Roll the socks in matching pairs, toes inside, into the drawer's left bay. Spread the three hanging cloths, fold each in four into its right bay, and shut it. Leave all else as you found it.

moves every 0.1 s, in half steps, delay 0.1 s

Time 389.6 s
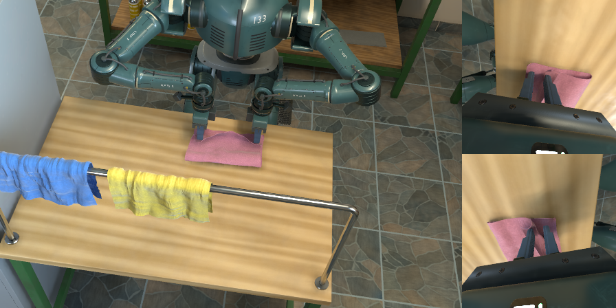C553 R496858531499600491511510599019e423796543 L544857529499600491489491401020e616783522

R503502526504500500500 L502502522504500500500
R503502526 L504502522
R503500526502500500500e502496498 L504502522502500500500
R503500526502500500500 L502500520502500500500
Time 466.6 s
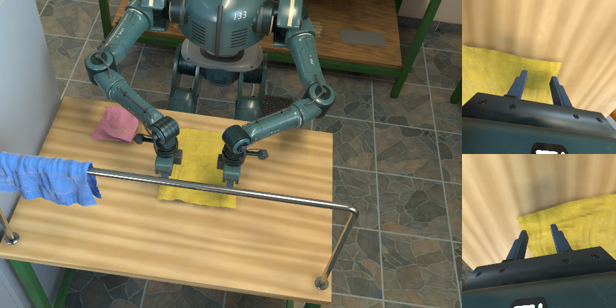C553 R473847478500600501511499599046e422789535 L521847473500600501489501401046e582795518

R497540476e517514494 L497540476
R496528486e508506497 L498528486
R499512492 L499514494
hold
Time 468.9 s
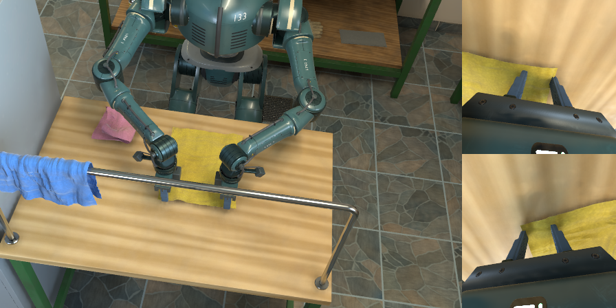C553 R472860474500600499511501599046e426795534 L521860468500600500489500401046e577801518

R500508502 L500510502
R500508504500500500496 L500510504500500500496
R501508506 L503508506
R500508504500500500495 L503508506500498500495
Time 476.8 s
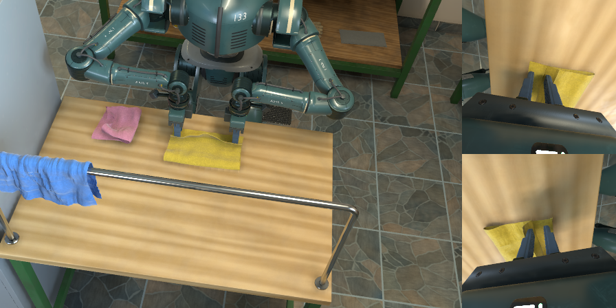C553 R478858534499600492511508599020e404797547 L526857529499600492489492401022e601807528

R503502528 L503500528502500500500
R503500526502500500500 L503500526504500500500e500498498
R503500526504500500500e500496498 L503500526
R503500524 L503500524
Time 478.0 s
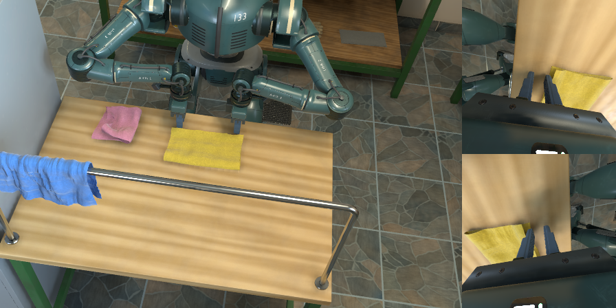C553 R479858544499600494511506599020e404798547 L527857539499600495489494401022e601808528

R506454497506512497500 L512456485
R510442495508518499500 L520442478498500498506
R515452490506524499500 L527446471496500498500
R519468490504528498504 L531454466494500501500
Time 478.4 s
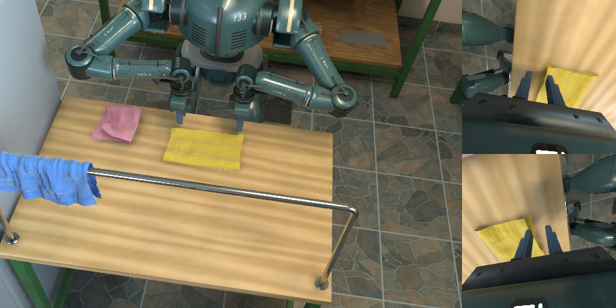C553 R480850543500600498519502598026e405794545 L530849536499600494489494401029e604803527

R521482488504532500500 L536464462492500501500
R524488483502534500500 L540468457492500501504
R530492481500534500500 L545474455492500501500
R532492480500532500503 L547476453490500501500
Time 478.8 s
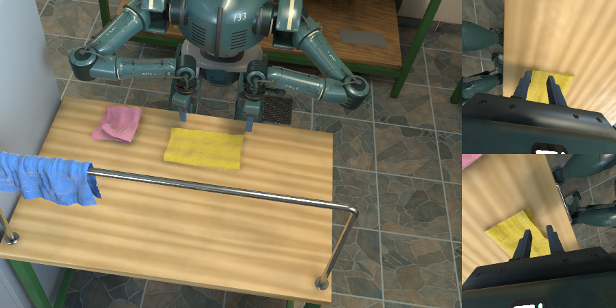C553 R484845540500600501541499591030e409793542 L537840528499599489489489401033e612797531

R534492480500534500500 L549478450490500501500
R536494480500534500500 L549482450492500501504
R536496478500532500500 L549484450490500501500
R538498478500532500504 L547484451490500501500
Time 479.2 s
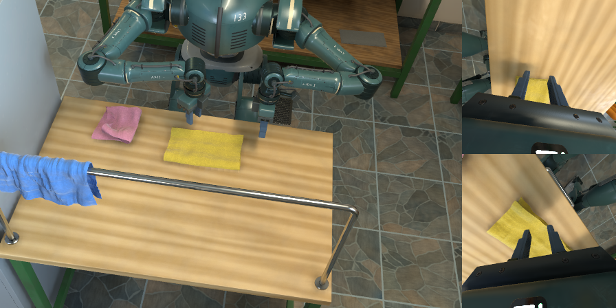C553 R491843536500600501562500578033e416793538 L547836518498599483489483402037e622793539

R536498478498534498500 L543484451488500501500
R536500478498534498500 L541484451486500502504
R536500478500532500500 L537486452482500500500
R540502476500534500500 L537488452478500500500
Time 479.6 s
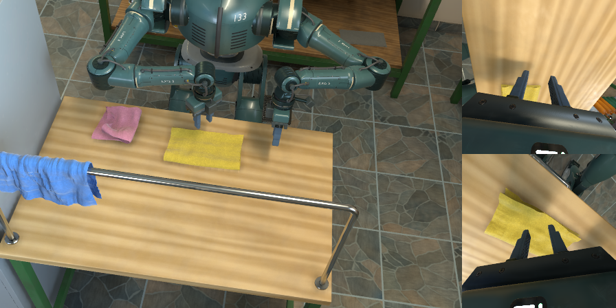C553 R499843531500600500579500561037e424793534 L557832507497597474489474404041e628791546

R540504476500534500500 L535490452476500503500
R540506476500534500503e539498488 L535490452476500505505
R540508476500532500500 L533490454476500503500
R540508476500532498500 L531488452476500503500
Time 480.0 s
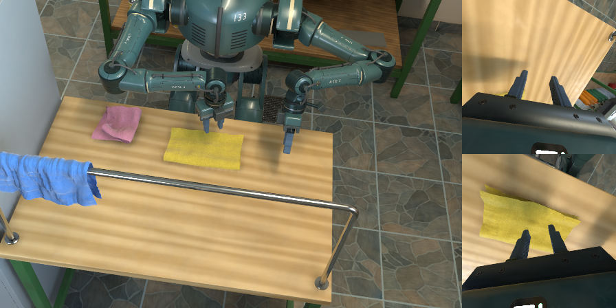C553 R507844526500600500592500540040e432794531 L565830497495591459490459409046e633790553

R540510476500534498500 L527488453476500503500
R538510476500534500500 L525488453478500502503
R536514478500532500500 L521486453476500503500
R534516480500530500503 L517484452472500505500
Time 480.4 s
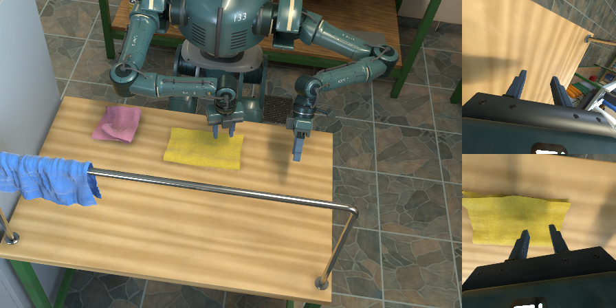C553 R516845521500600500599500516040e441795530 L571828487494583445490444417049e636789559

R532524482500530500500 L509484455470500505500
R529530485498526500500 L507484457472500503500
R519528488498520500500 L504486465476500503500
R511518493500512498500 L502490478484500502500
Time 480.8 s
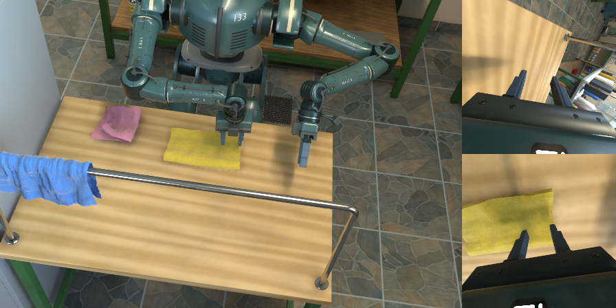C553 R522850517500600500600500495043e448798529 L574824478492570429492429430049e638790562

R506508495
hold
hold
hold
hold
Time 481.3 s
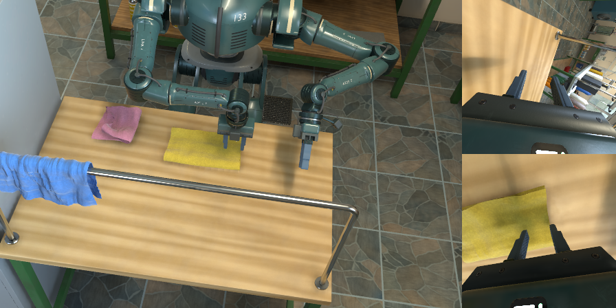C553 R524853516501600500599499490043e450799529 L574823475492565424492424436049e638790562

R500502500
R500508502
R500514502
R498520502500500502500
R498522502
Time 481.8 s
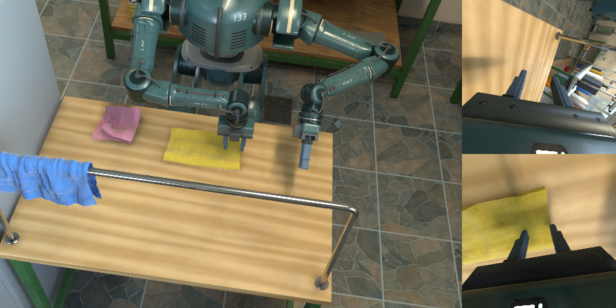C553 R524855516501600500599499490043e450800530 L574823475492565424492424435049e638790562

R500522502
R500516502500502500500
R500510500
R500504500
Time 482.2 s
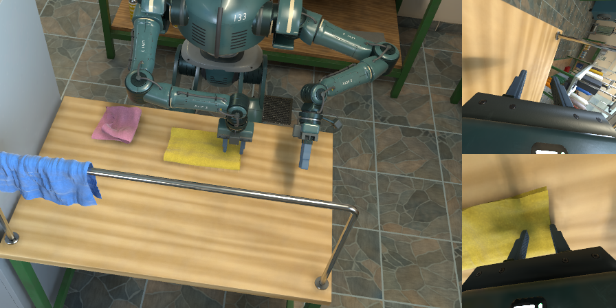C553 R524859517500600500599500489043e450802530 L574823475492565424492424435049e638790562

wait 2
R500502500
R500504500
R500506500
R500508500
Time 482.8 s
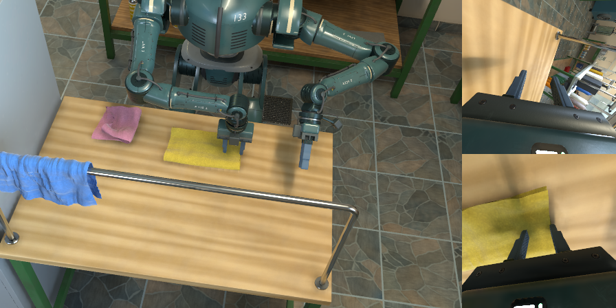C553 R524859517500600500599500489043e450803530 L574823475492565424492424435049e638790562

R500508500
R498508500
R498508500500500500495
R496508500
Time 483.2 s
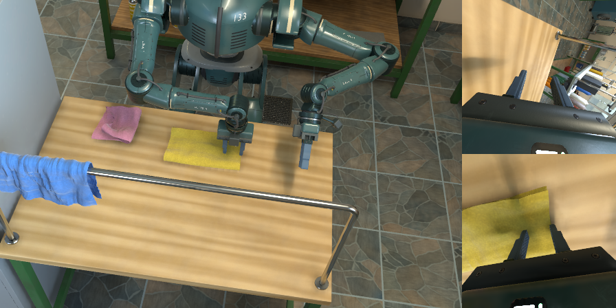C553 R524860517500600500599500489043e450803530 L574823475492565424492424436049e638790562

R494508501500500502493
R492506501
R492506501500500502495
R492508501
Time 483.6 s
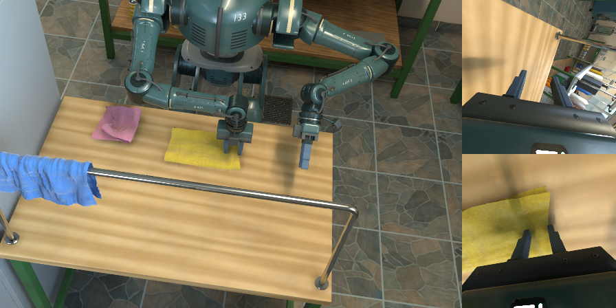C553 R523860517500600500599500489034e449803530 L574823475492565424492424436049e638790562

R492508501500500500496
R492506501
R492506501500500502495
R492506501
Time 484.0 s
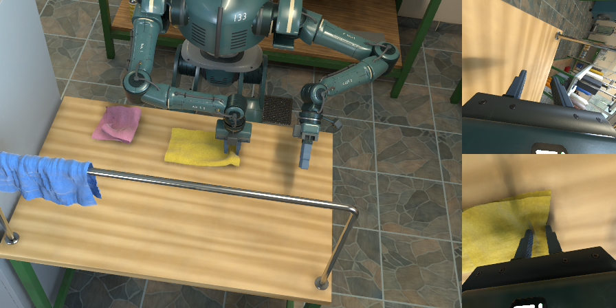C553 R523860517501600499599499489026e448803531 L574823475492565424492424436049e638790562

R492508499500500502495
R490508499
R490506499500500502495
hold
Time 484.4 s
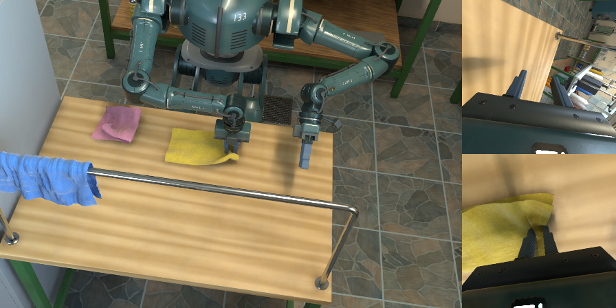C553 R522860517501600499599499489017e447803531 L574823475492565424492424436049e638790562

R492508501500500502496
R492506501
R492506501502502502497
R492508501
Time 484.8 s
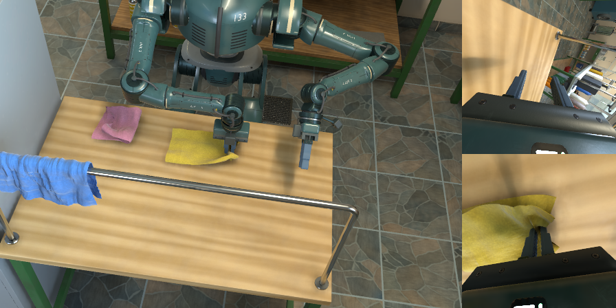C553 R521860517500600499599500490009e446803531 L574823475492565424492424436049e638790562

R492508499500500500500
R490506499
hold
hold
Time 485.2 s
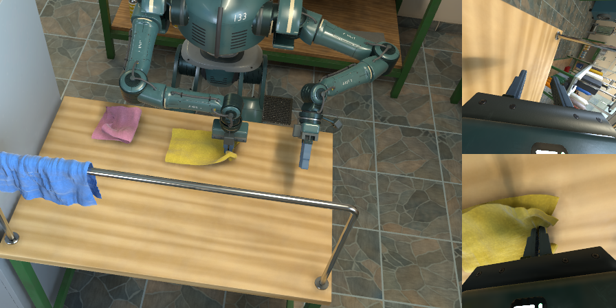C553 R520860517501600500599499489004e445803531 L574823475492565424492424436049e638790562

R496508500
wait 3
R498502500
R496502500
R494496499
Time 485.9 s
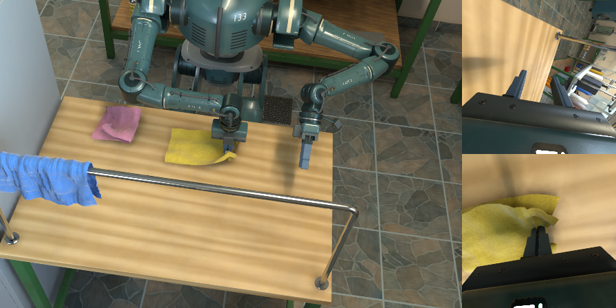C553 R519860517501600500599499489003e445803531 L574823475492565424492424436049e638790562

R492490499
R492484499500500502495
R494482501
R494480501
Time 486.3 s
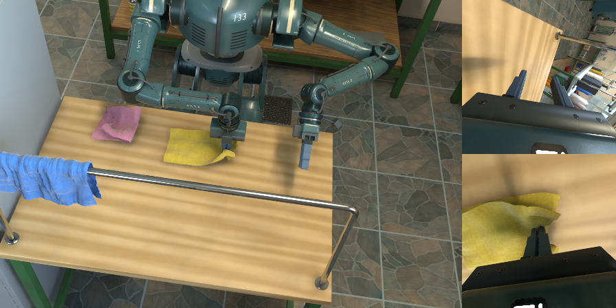C553 R518858517500600500599500489002e444802531 L574823475492565424492424435049e638790562

R494482501
R492482501
R494484501
R496488500
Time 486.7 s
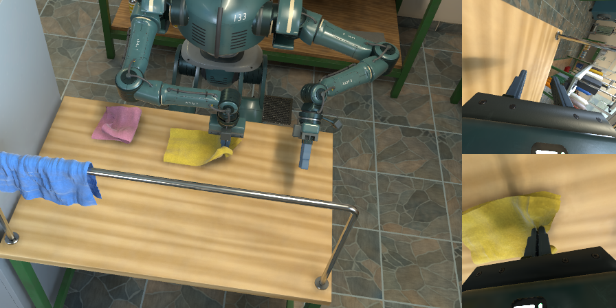C553 R517854517499600500599501489002e443801530 L574823475492565424492424436049e638790562

R498492500
hold
hold
hold
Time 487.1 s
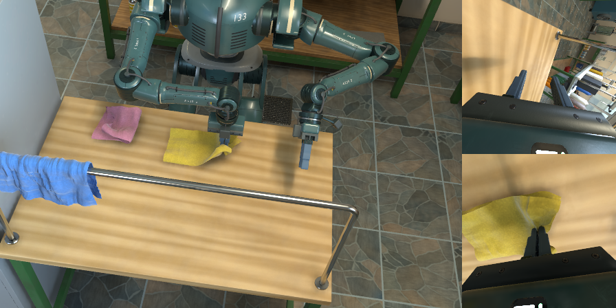C553 R516852517499600500599501489002e442800530 L574823475492565424492424435049e638790562

R498498500
R494492501
R486484502500500498500
R482480502500500496500
R478478500499500494500
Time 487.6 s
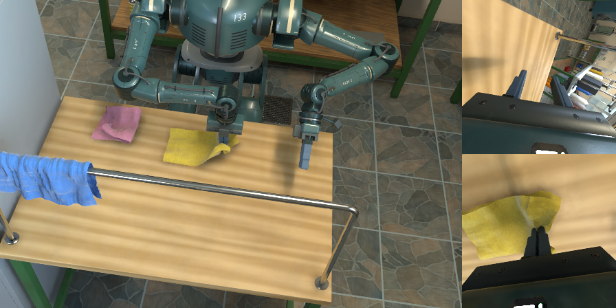C553 R515851518500600500599500489002e441799530 L574823475492565424492424435049e638790562

R476480501501500494500
R474482503501500494500
R474486503500500496500
R472490501499500494500
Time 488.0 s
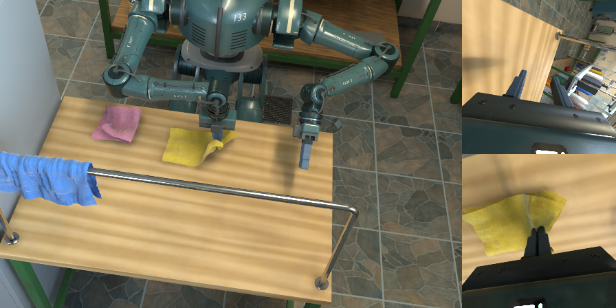C553 R510846518504600500599496489002e434798532 L574823475492565424492424435049e638790562

R472492501499500494500
R470494503499500494500
R470494503499500494500
R468496503499500494500
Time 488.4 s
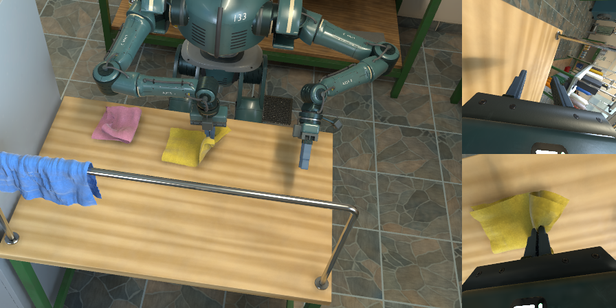C553 R504844518508600499599492489002e426798534 L574823475492565424492424435049e638790562

R468500503499500494500
R470504503499500494500
R470506501499500494500e462500520
R470510501499500494500
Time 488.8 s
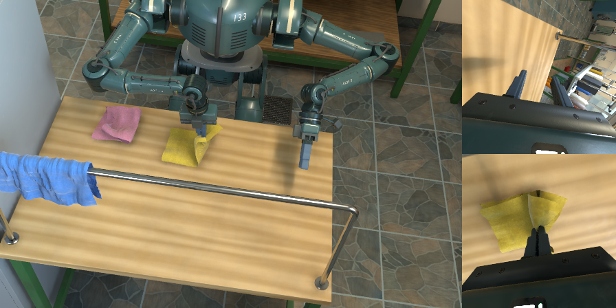C553 R497844519513599499599487489002e418799538 L574823475492565424492424435049e638790562

R470512501499500494500
R472514503499500494500
R472514503500500496500
R472514503500500496500
